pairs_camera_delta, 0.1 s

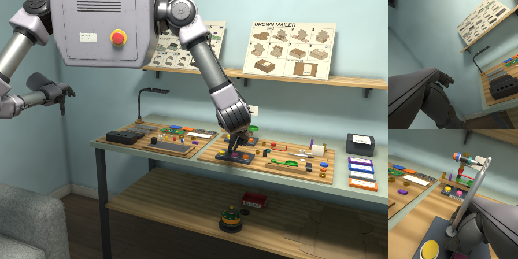R 172 86 1543, -30 85 43, 47 -26 85, 30, tips 14 24 125, 22 68 125, 5 69 125, -12 42 59, -28 40 53. L -559 -116 1470, 1 67 74, -6 74 -67, 96, tips 15 12 123, 26 -105 124, 5 -106 125, -16 -106 122, -40 -102 103. Base. Camera 1377, 2 -95 -30

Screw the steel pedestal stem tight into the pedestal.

R: position x=+1 y=+0 z=+1 rotation rx=-0.2 ry=-20.9 rz=-6.2 grip=+1 thumb thumb_x=+1 thumb_y=+0 thumb_z=+0 index index_x=+0 index_y=+0 index_z=+0 middle middle_x=+0 middle_y=+0 middle_z=+0 ring ring_x=+0 ring_y=-1 ring_z=+6 little little_x=+1 little_y=-2 little_z=+5 | L: position x=+0 y=+0 z=+0 rotation rx=+0.0 ry=-0.1 rz=+0.1 thumb thumb_x=+0 thumb_y=+0 thumb_z=+0 middle middle_x=+0 middle_y=+0 middle_z=+0 little little_x=+0 little_y=+0 little_z=+0 | base forward=+0 left=+0 turn_left=+0.0
